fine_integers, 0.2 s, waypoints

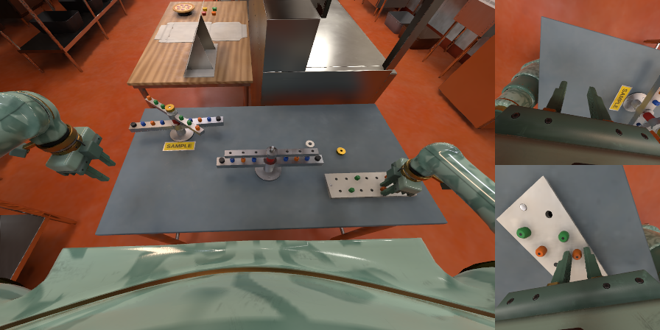R 337 -516 29, 0 -1 -100, -94 33 0, 24. L 350 396 188, 0 -2 -100, 100 1 0, 39. Base. Camera 102 -2 616, 51 -1 -86, -3 -100 0
33744,-51618,2875,18096,-25618,97,2423,35035,39604,18752,21979,22229,-262,3932,0,0,0

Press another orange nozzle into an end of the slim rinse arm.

33717,-51627,2852,18113,-25691,61,0,35017,39617,18740,22065,22293,-180,3931,-13,-35,-5
